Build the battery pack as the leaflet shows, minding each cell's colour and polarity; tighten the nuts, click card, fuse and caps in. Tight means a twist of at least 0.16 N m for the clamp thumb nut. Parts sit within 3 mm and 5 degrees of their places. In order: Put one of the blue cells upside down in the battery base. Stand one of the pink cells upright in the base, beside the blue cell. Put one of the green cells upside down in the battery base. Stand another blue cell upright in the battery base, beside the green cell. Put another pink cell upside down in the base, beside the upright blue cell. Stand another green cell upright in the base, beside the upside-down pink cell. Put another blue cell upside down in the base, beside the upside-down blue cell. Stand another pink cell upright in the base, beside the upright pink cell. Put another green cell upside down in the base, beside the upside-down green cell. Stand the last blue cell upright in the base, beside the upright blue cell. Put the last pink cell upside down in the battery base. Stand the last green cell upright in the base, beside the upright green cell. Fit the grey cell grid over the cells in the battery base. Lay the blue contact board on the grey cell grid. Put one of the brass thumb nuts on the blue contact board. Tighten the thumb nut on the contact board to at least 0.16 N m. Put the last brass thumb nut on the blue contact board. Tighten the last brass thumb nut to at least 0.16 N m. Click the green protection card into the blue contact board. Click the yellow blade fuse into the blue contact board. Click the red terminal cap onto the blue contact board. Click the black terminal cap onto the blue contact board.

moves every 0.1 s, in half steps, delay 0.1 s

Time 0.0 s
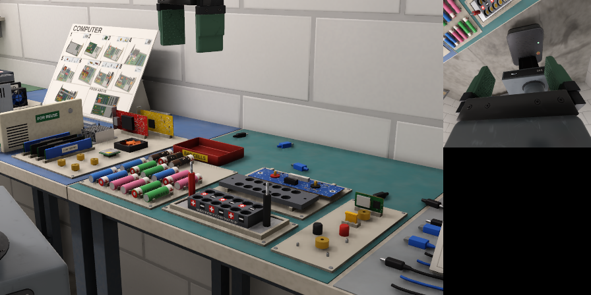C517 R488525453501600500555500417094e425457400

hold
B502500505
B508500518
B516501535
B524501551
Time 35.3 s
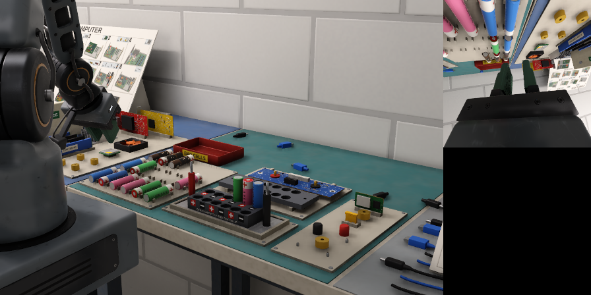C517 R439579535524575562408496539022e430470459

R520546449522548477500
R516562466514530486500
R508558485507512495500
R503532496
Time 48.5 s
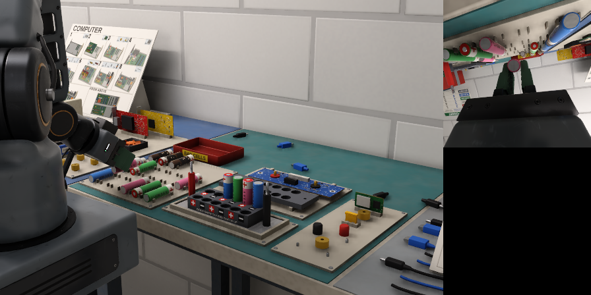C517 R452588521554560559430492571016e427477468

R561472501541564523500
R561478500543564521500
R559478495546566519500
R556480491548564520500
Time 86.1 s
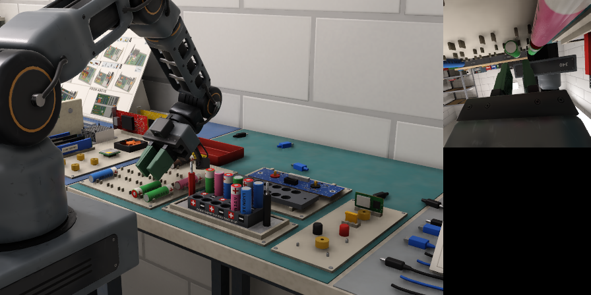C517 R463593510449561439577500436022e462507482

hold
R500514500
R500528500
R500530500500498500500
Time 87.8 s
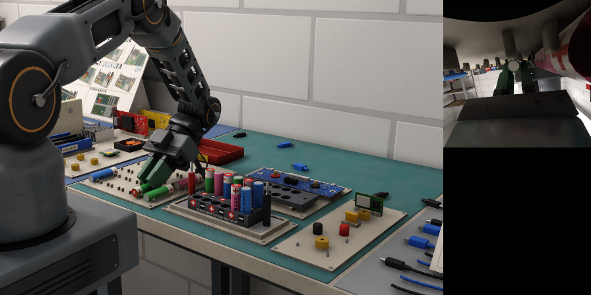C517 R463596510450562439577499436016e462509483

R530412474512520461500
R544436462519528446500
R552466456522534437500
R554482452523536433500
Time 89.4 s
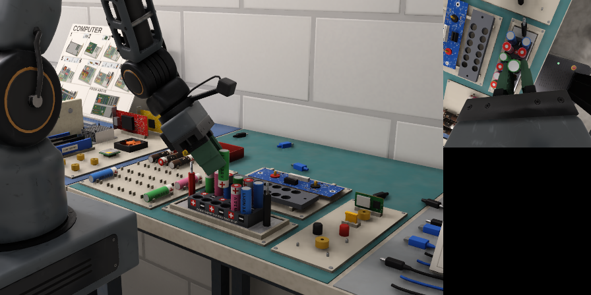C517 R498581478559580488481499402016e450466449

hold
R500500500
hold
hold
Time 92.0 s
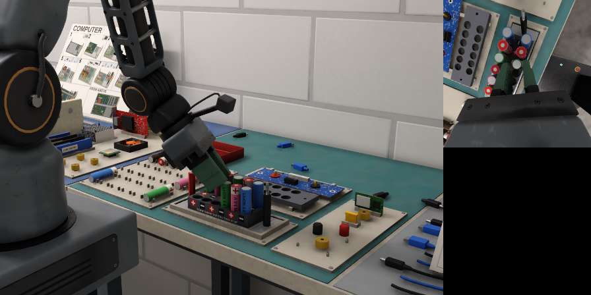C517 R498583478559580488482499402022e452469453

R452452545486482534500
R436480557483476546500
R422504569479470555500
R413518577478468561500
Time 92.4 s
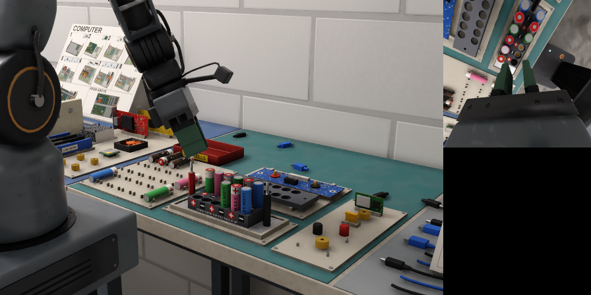C517 R487574489537592486499486401022e446464445

R406522580478466565500
R404522582477464567500
R402520582477464569500
R402518580475464569500
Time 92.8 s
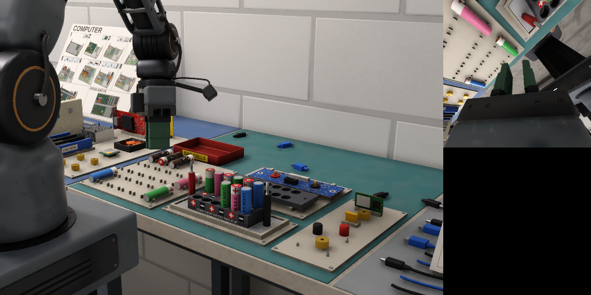C517 R467578506495596474534477409022e448471458

R404518580475464569500
R407518578477466569500
R413526575478468565500
R423534565479470557500
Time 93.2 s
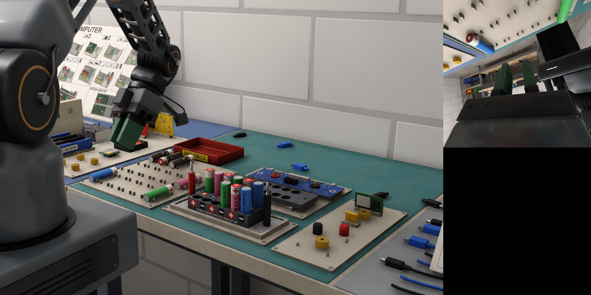C517 R446582524460578452566488426022e449492478

R449552541486480538500
R475560518493490519500
R491542505497498508500
hold
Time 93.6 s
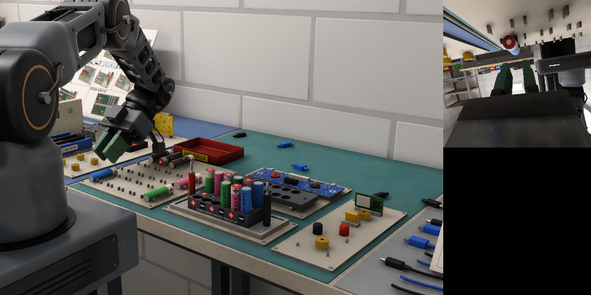C517 R437592532450562439577500436022e447518490

R500502498500500500500
hold
R500504500
R500516500
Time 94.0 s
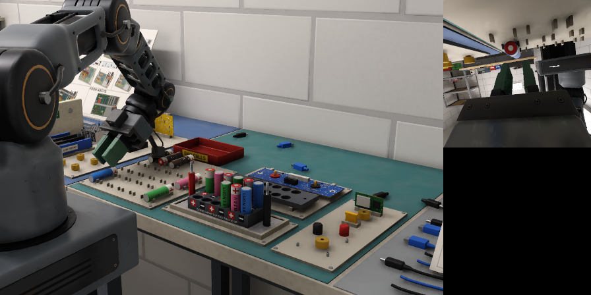C517 R437593532450562439577500436022e447520490

R502528500500502500500
R502528500
R502520500
R500512498
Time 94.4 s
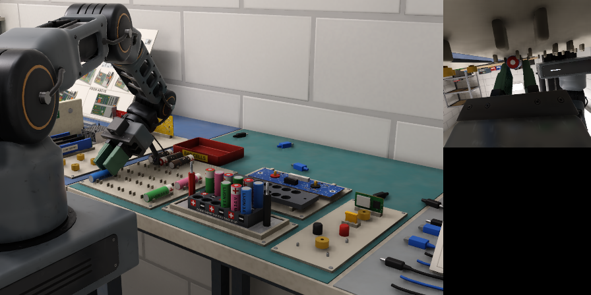C517 R437598532449562440577500436022e447523491

R500504498500500500478
R500502500
hold
hold
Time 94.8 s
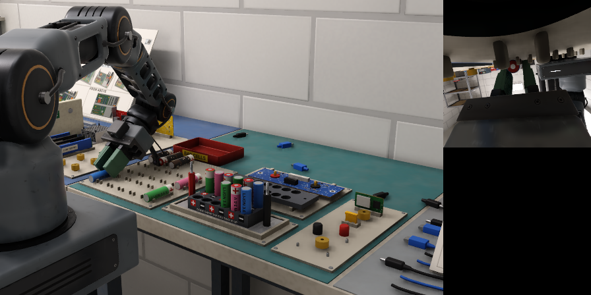C517 R437599532449562440577500436022e447524491

hold
hold
hold
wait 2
R502470498500500498500
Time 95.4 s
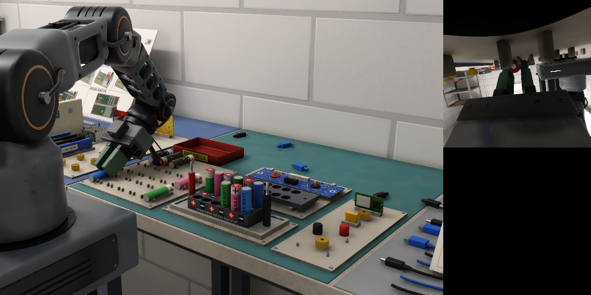C517 R437599532449562440577500436016e447525491

R509438493503502492500
R530432476510512477500
R552444456514520460500
R571458438521526447500
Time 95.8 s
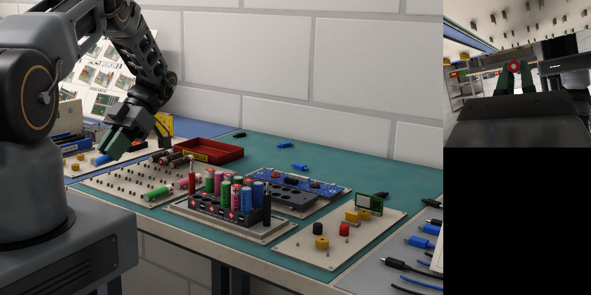C517 R441588528454570446572494431016e448510488

R580470428526530439500
R587476425526532435500
R589476425525532433500
R589474425525532431500
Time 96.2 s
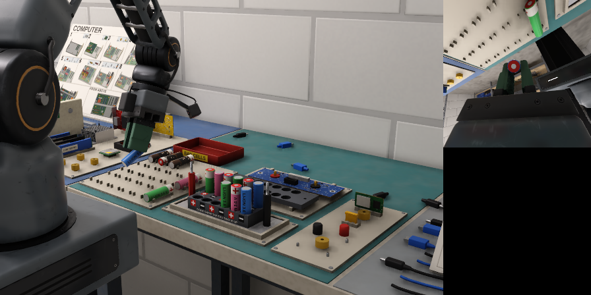C517 R459581512482594469547481414016e449481470

R591470425527532431500
R589470427526532435500
R586472429524532437500
R579478434522530441500
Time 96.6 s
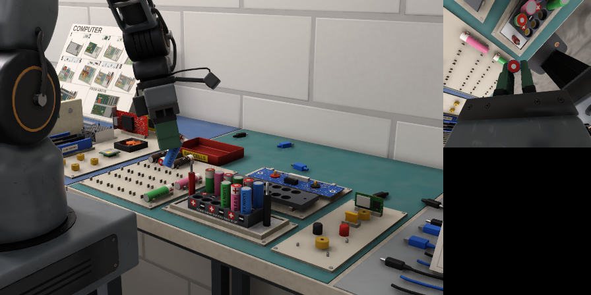C517 R478575496525596488515484402016e445466450

R568490442521526447500
R556516452517522456500
R544542462514516466500
R528560478507510479500
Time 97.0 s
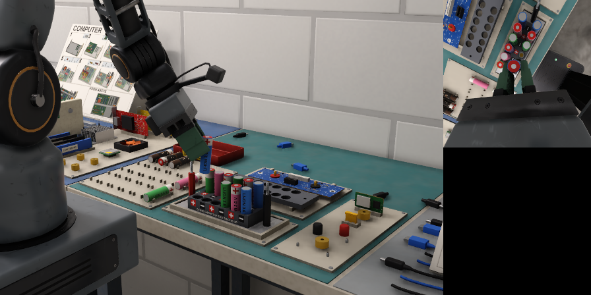C517 R492576483556583493493496400016e445463444

R514562490504504490500
R507540497
R502514500500500498500
hold
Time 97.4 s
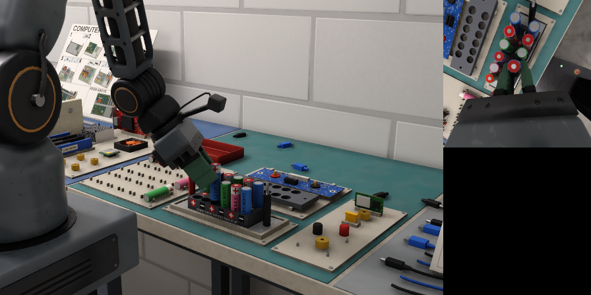C517 R495586481561579493490500401016e450469454

hold
R500500500
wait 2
R504502499
R504506499
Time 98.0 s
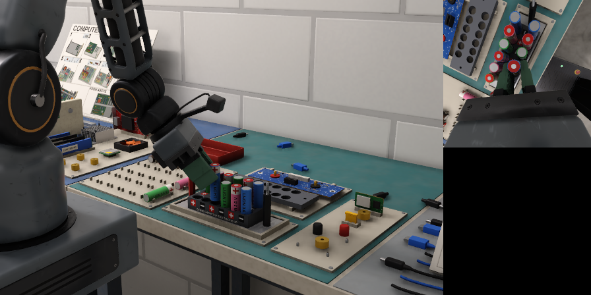C517 R495586481561579493490500401016e450469454

R502512500
R500512500
hold
hold
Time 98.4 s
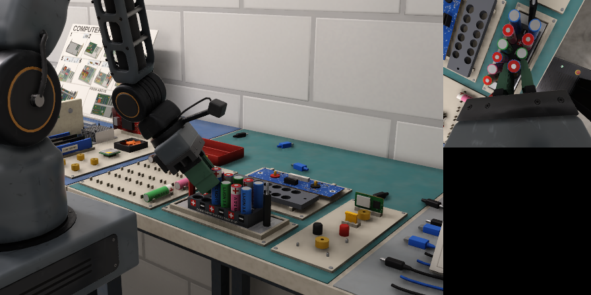C517 R495588481561579493490500401016e451471456

R500500500
hold
R500506500
R500518500
R500522500500500500510
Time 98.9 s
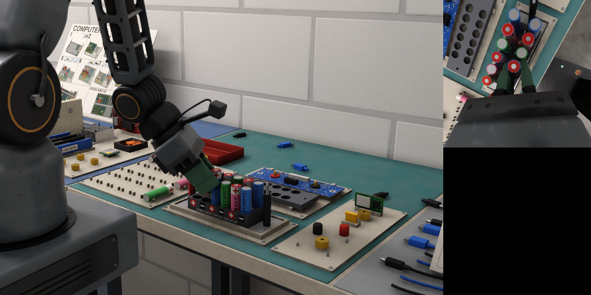C517 R495589481561579493490500401016e451471456

R500516500500500500506
R500508498
hold
R500500500
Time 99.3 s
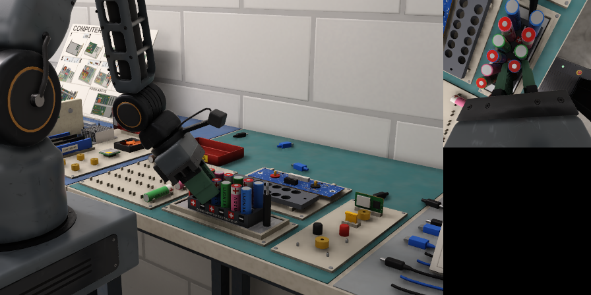C517 R495593481561579493490500401022e453474459

hold
hold
hold
hold
R500468500
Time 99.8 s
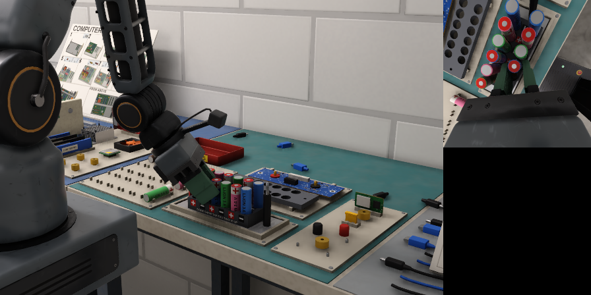C517 R495593481561579493490500401022e453474459

R500436502498496500500
R501412506490482498500
R506406513480466497500
R509434520470450495500
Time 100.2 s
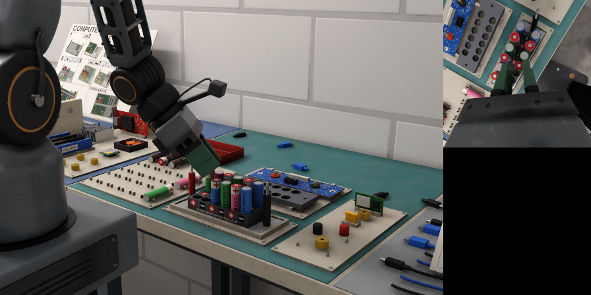C517 R495578482563578495499495400022e448466450

R508470524461438492500
R507490530457432489500
R505498529457432489500
R504500529455432489500
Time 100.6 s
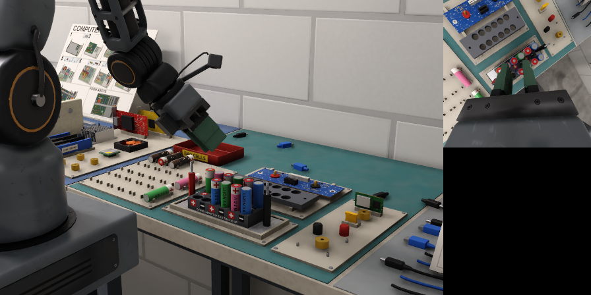C517 R497571487568573504542466416022e445463444

R501500531456432487500
R499498530456434485500
R499500530456434485500
R497502530456434483500
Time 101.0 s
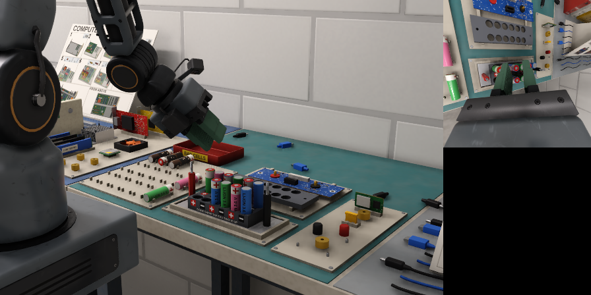C517 R497571494571569515569438463022e445464446

R495502530456436481500
R491500531456436481500
R491502531455436479500
R489504531455436477500
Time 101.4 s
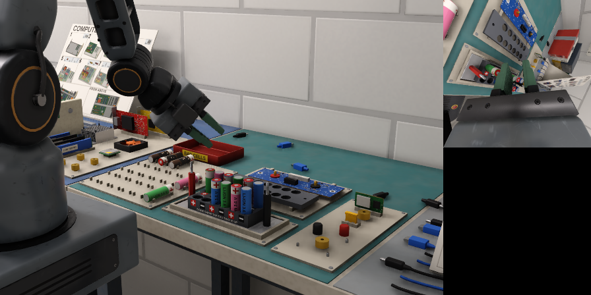C517 R496571501570566527563425521022e445465448

R487504530457436475500
R485502530457436475500
R483504530458436473500
R483506530458438471500
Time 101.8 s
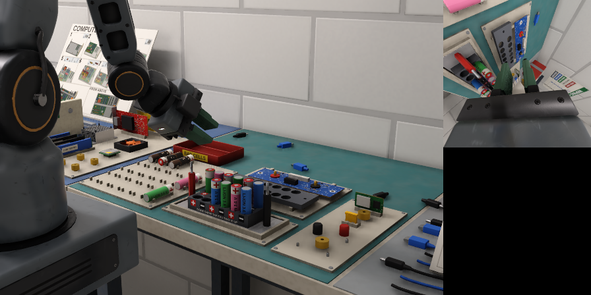C517 R493572508567563539525432568022e445466450

R481506527458438469500
R480504527461436467500
R478506527463436468500
R476510525463438466500
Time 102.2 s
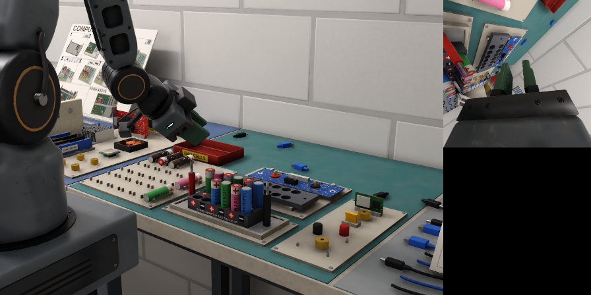C517 R489573514561562550473457586022e445467452

R474516524463440466500
R475542520467444466500
R479570517472450469500
R488580512483468481500
